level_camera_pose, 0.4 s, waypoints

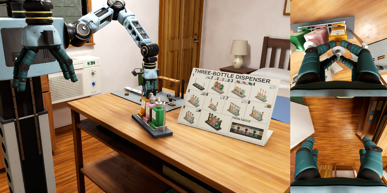R -245 165 643, 0 100 0, 74 0 67, 112, tips 19 -66 131, 19 66 131, -19 66 131, -19 -66 131. L 25 400 1290, 1 100 0, -30 0 95, 9, tips 20 12 129, 19 -14 129, -19 -4 126, -19 1 124. Base. Camera 548, 0 31 95, 100 -1 0
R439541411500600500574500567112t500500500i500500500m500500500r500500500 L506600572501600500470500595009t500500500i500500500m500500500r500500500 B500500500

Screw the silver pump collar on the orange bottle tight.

L503600572511599502470501595000t499496498i501513495m500501499r500503501
